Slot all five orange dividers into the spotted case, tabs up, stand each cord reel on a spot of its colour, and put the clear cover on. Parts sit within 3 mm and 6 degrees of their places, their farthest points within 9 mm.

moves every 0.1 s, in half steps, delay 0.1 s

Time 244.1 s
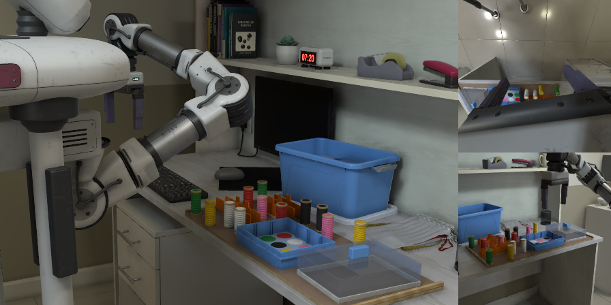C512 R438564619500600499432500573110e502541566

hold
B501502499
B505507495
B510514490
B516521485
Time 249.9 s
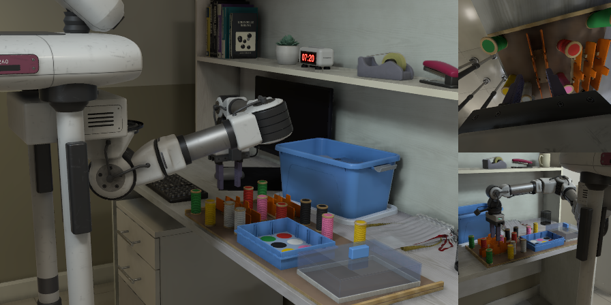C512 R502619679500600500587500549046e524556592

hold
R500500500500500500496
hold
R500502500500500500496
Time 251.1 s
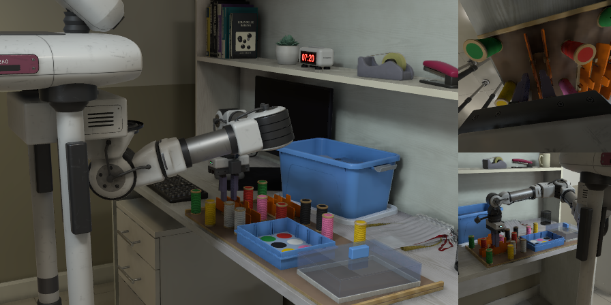C512 R502630679500600500587500549022e525561593

R500508500
R500504500500500500496
hold
R500500500502500501496
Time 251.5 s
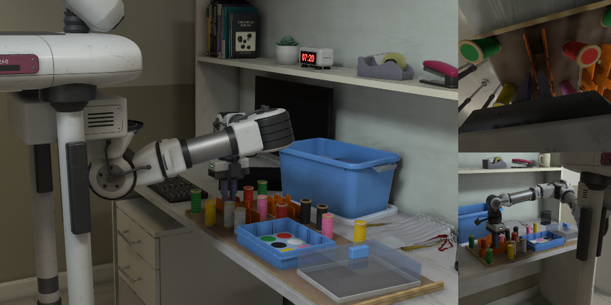C512 R502631679500600500587500549014e525561593

hold
R500498500500500500497
hold
R500500500500500500497
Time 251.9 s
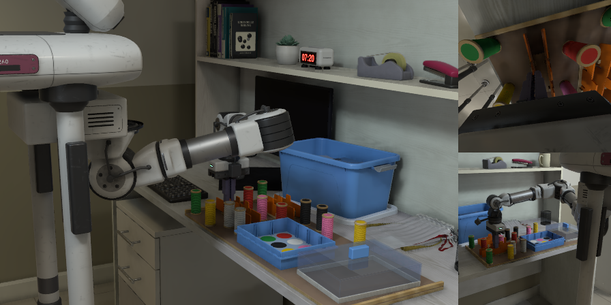C512 R502631680500600500587500549004e525561593

hold
hold
hold
R500486500
R500466500500500500506
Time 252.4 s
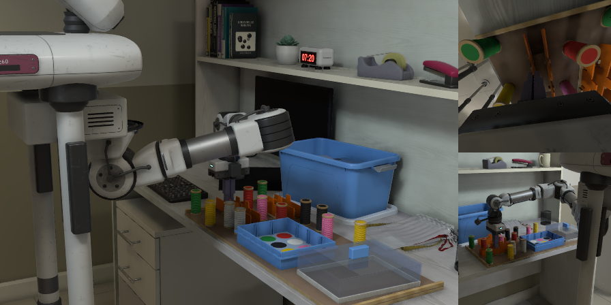C512 R502631679500600500587500549001e525561593

R500440500
R501422498
R506422487
R514434471
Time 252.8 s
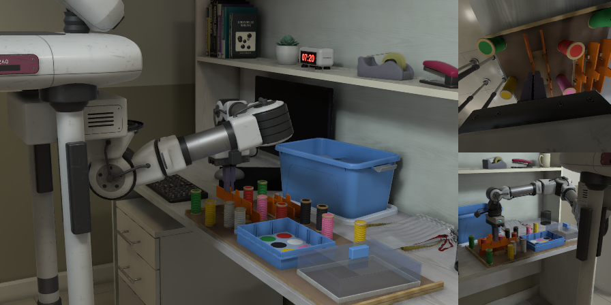C512 R502617679500600500587500549002e523554591

R525460443
R536482420
R543496403
R544500397
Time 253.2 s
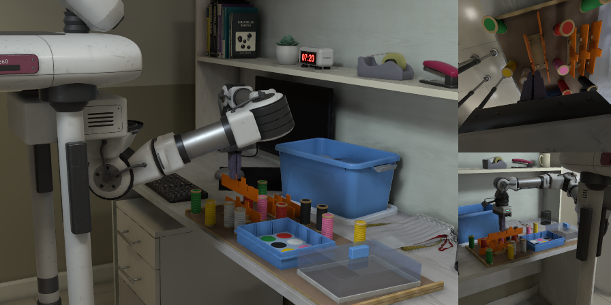C512 R508610666500600501587500549002e523552573

R545502395
R545500395
R545500395
R546500398
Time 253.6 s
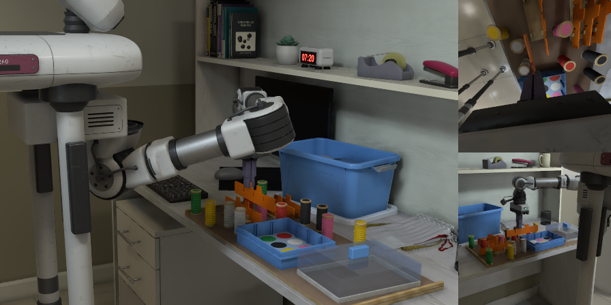C512 R517610643500600501587500549002e519554550

R545506400
R541514404
R533528425
R524538449
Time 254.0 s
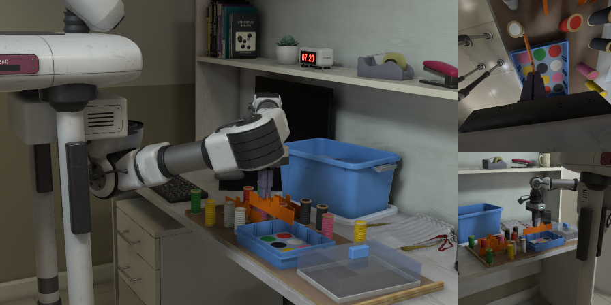C512 R526612622500600501587500549002e512559532

R512534475
R502524490
hold
R500504500
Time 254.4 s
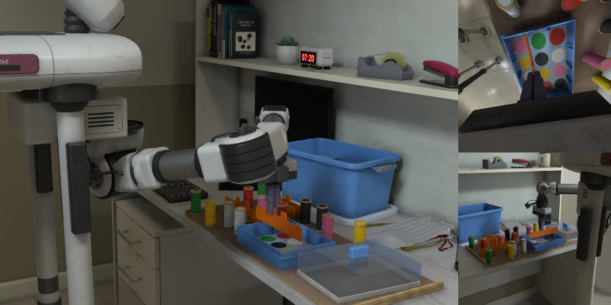C512 R528618618500600501587500549002e510562529

hold
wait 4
R497508501
R496518500498502499500
R496522500
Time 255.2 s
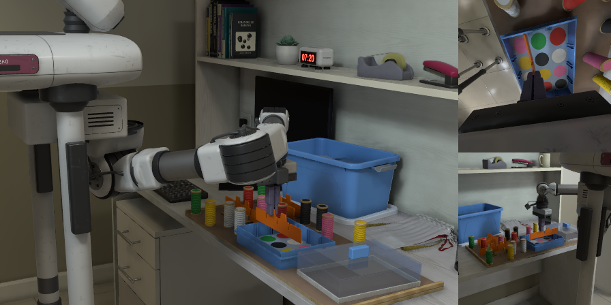C512 R528620618500600500587500549002e511563529

R497522501500500500500
R500524500
R500528500
R500534500
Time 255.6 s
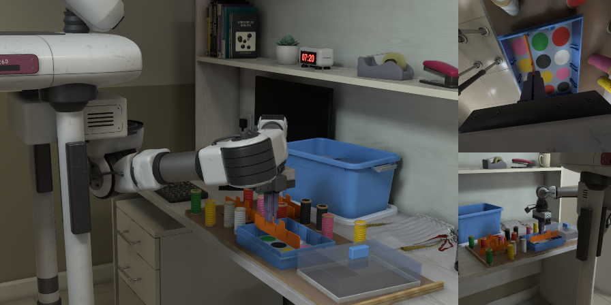C512 R528624617500600500588500548002e511565529

R500538500
R499534502
R499526502
R500516500
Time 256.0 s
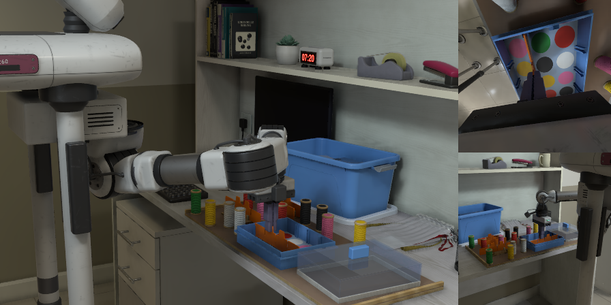C512 R528631618500600500588500548002e512568529

R500508500
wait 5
R500508500498500499511
hold
hold
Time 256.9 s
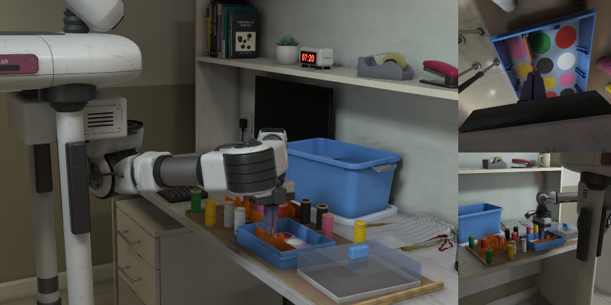C512 R528631618500600500588500548002e512568529

hold
hold
R500498500500500500500
hold
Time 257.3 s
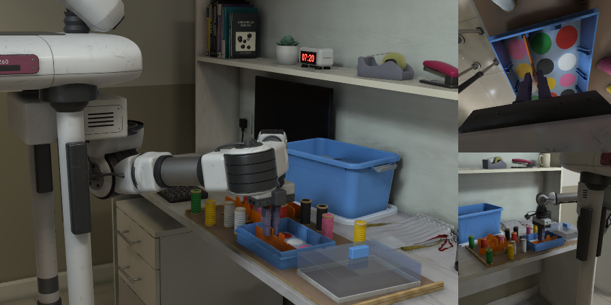C512 R528632618500600500588500548013e512568529

hold
R500486500
R499468502
R498446508
R496438518
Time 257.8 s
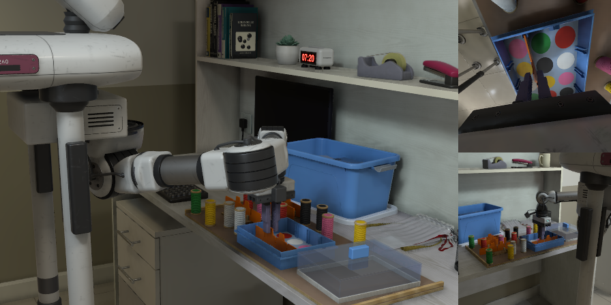C512 R528627618500600500588500548013e512565530

R486452544
R478472571
R472490593
R470498605
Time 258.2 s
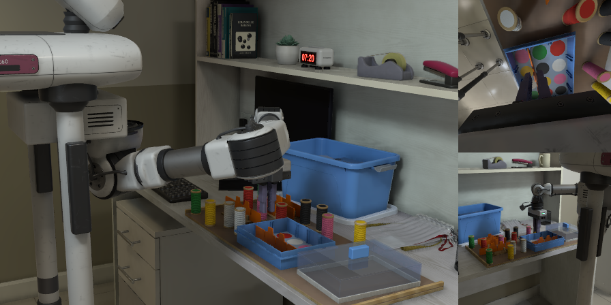C512 R524618629500600500588500548013e517560542

R469500609
R466500610
R466500610
R466500610
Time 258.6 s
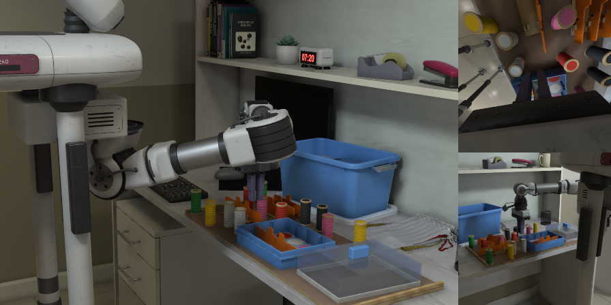C512 R517618652500600499588500548013e524558566

R467500608
R468502605
R473504589
R480506570
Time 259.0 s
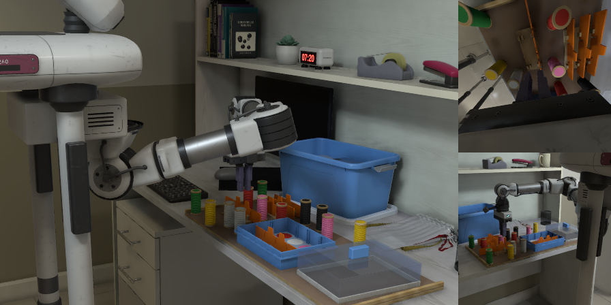C512 R511619675500600499588501548013e525558589

R489508543
R493510523
hold
hold
